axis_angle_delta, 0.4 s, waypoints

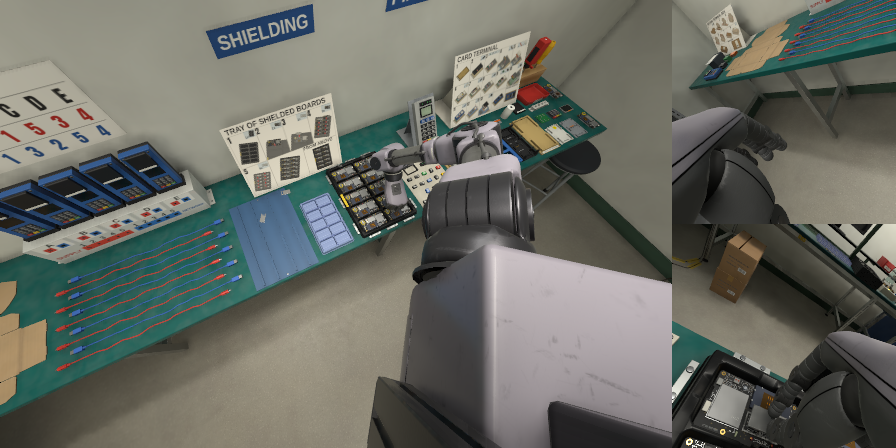R 54 -570 33, -1 0 -100, -49 87 1, 0, tips 15 38 124, 21 53 125, 5 45 64, -12 42 58, -28 39 52. L 299 359 194, 0 0 -100, -100 0 0, 96, tips 15 12 123, 26 -105 124, 5 -106 125, -16 -106 122, -40 -102 103. Base. Head -76 66. Camera 174 -58 900, 10 -40 -91, -97 -24 0

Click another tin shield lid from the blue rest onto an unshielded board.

right position: 0.0 -0.2 -1.2; rotation: -0.73 -0.69 -0.03 1.0; thumb: 0.1 0.7 -0.2; index: 0.0 -0.6 -0.2; middle: 0.0 0.0 0.0; ring: 0.0 -0.1 0.1; little: 0.1 -0.2 0.1
left position: 0.0 0.0 0.0
base: 0.0 0.0 0.0
head: 0.8 0.0
